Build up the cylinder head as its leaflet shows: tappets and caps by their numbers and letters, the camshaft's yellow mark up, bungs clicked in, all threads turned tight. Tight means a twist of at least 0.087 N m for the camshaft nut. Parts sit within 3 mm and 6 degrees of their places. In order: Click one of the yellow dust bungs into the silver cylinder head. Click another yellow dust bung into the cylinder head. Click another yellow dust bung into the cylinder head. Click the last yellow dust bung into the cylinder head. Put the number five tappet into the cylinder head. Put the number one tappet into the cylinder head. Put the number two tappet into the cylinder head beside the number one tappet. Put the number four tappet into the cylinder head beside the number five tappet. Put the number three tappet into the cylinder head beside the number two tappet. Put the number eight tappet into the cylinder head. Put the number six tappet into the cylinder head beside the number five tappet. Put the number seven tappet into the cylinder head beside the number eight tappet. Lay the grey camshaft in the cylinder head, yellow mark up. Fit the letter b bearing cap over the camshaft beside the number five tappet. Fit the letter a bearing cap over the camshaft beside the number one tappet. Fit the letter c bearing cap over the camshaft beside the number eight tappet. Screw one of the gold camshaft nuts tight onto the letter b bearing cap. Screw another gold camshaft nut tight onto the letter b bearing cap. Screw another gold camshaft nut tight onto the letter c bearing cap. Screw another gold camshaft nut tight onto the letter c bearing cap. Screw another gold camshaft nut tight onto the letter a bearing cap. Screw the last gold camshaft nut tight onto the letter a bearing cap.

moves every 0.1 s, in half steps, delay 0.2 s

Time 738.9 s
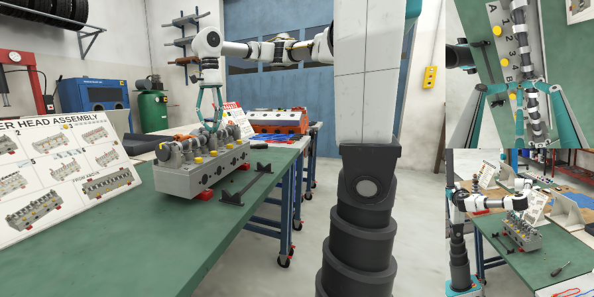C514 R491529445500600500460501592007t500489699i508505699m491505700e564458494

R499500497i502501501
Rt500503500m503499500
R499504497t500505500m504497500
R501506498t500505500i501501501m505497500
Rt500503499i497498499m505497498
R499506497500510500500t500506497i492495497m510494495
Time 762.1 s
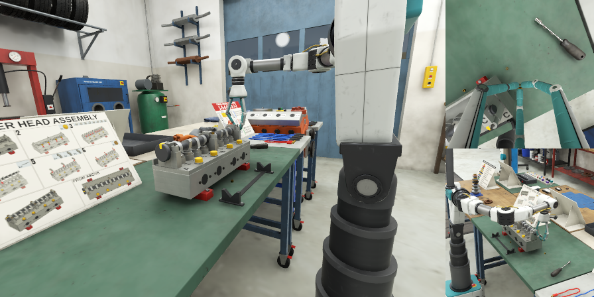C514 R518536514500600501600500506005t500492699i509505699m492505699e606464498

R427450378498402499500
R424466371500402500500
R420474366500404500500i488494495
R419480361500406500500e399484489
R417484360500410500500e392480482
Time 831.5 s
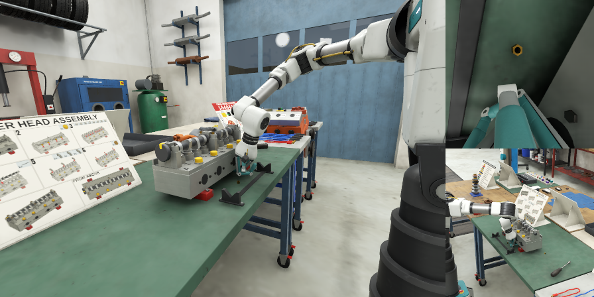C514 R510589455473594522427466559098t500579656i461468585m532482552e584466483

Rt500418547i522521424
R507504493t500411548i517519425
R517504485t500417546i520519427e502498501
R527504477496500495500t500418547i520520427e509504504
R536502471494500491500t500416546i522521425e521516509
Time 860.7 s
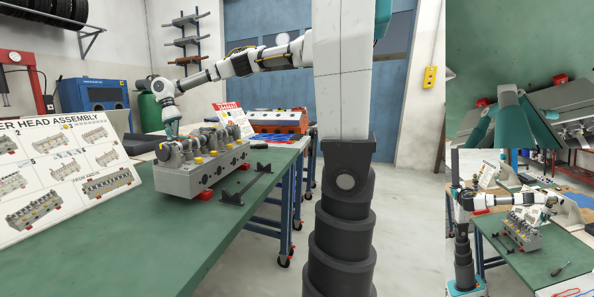C514 R456559473527594478596476514097t500578658i461468585m532482552e524467482

R511592490522582467500t500441537i521521425
R519598486521578468500t500435539i516519425
R523592484516560475500t500442536i516520425
R522574488512538486500t500437539i520520427
R515546491506516494500t500440539i517519424
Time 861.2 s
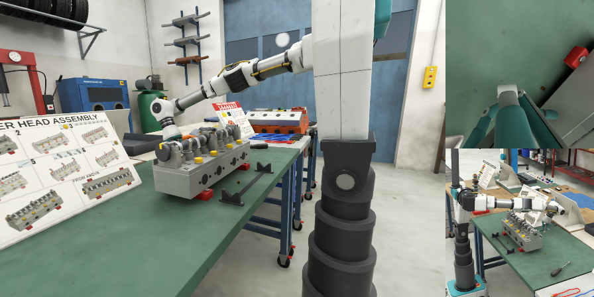C514 R458579472534590472577456454097t500578657i461468585m532482552e517482474

R509522494t500436542i520520427
Ri522521425
hold
Rt500432541i519521426
Rt500439538i519520427
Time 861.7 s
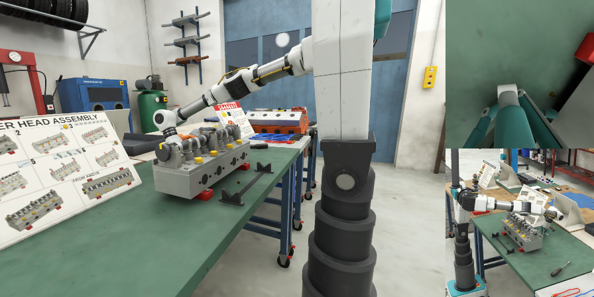C514 R460587470535589471569455444097t500578659i462468585m532482552e517489472

Rt500433540
Rt500439537i520521425
R503496495t500437539i519519426
Rt500437541i521521425
Rt500436542i516519425
Rt500436541i516520425
Rt500434541i520520427
Rt500441538i517519424
Rt500435540i520520427
Rt500442536i522521425
Rt500437538
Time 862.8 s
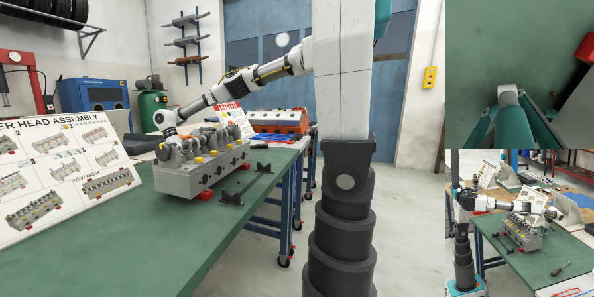C514 R460587470535589471569455444097t500578658i461468585m532482552e517489473

Rt500437540i519521426
Rt500433542i519520427
Rt500432543
Rt500442537i520521425
Rt500437538i519519426
R501492498t500437539i521521425
R496474502502498501500t500431543i516519425
R490450505501496503500t500430544i516520425
R479416510504490505500t500440538i520520427e492448502
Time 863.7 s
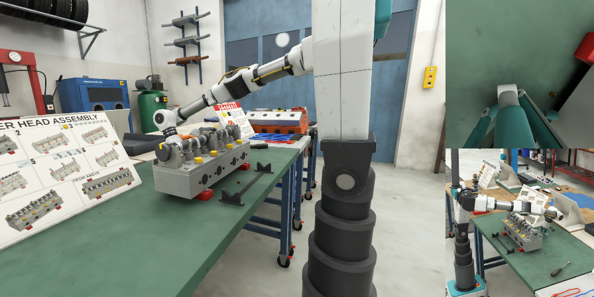C514 R460586470535589471569455444097t500579657i461468585m532482552e517489473

R472392513505486508500t500435539i517519424e491430503
R467372517505480510500t500442536i520520427
R475380520507476512500t500437539i522521425
R496424528507474512500
R521484533507474512500i519521426
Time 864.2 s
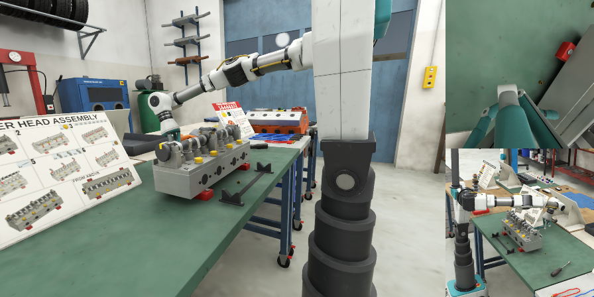C514 R455570473533591476575459448097t500579657i461468585m532482552e516476475

R546550532507474512500t500437541i519520427
R556592527508476510500
R556610520506480509500i520521425
R546606513506484506500i519519426e531554522
R528584509i521521425
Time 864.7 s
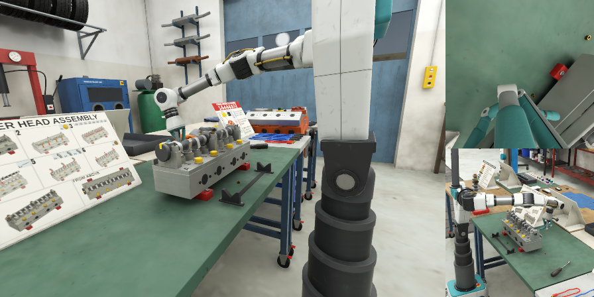C514 R461571481528595488588469463098t500579655i461468585m532482552e523469482

R513560502i516519425
Ri516520425
R502512497i520520427
Ri517519424
Ri520520427
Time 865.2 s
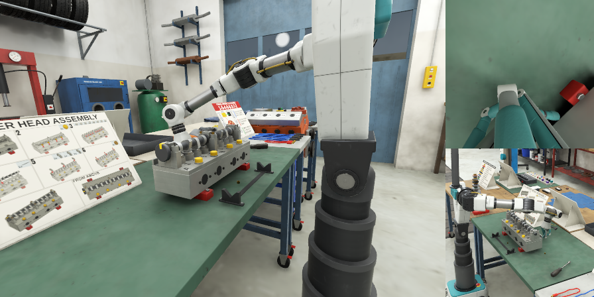C514 R465586483527596491590472468098t500579655i461468585m532482552e527478484

Ri522521425
R501500498
R502510497i519521426
R508518495i519520427
R518516490
R529506488i520521425
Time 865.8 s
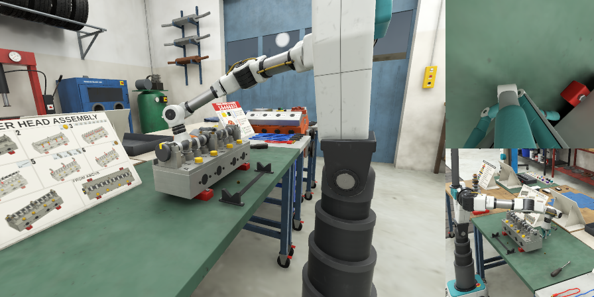C514 R465587483527596491590472468098t500579655i462468585m532482552e527478484

R536498485i519519426
R539496485i521521425
R539496485i516519425
R540498483i516520425
R540498483i520520427
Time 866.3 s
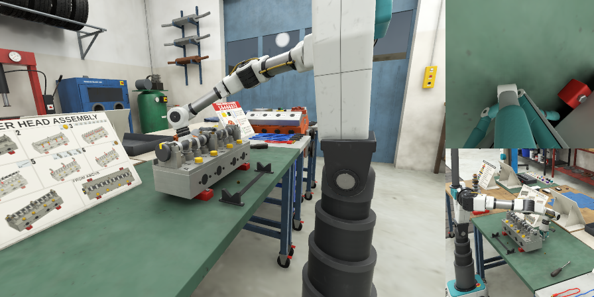C514 R471589481527596491590472468098t500579655i461468585m532482552e531477487

R539498485i517519424
R539496485i520520427
R539496485i522521425
R539498485
R533498483498502499500i519521426
